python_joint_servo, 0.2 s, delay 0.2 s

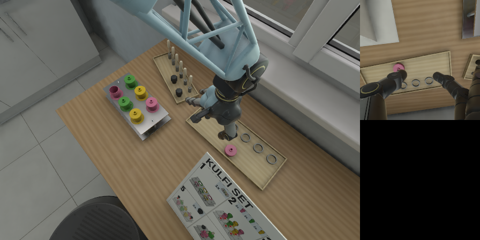R joints 28 50 -1 93 1 38 -84, 697 -340 140, -1 1 -100, 57 82 0, 59, tips 0 -42 176, 30 121 160, 0 40 177, -30 124 157. Torso joints 624. Base. Camera 422 -352 689, 39 20 -90, 43 -90 -2
arm.servo_j([0.482, 0.866, -0.015, 1.614, 0.025, 0.671, -1.472])
arm.gripper.move(0.059)
arm.move_thumb(0.000, -0.042, 0.176)
arm.move_index(0.030, 0.121, 0.160)
arm.move_middle(0.000, 0.040, 0.177)
arm.move_ring(-0.030, 0.124, 0.157)
torso.move(0.624)
base.move(0.000, 0.000, 0.000)

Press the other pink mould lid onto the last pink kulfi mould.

arm.servo_j([0.605, 1.000, 0.014, 1.501, -0.024, 0.643, -1.628])
arm.move_index(0.030, 0.125, 0.156)
arm.move_middle(0.000, 0.040, 0.178)
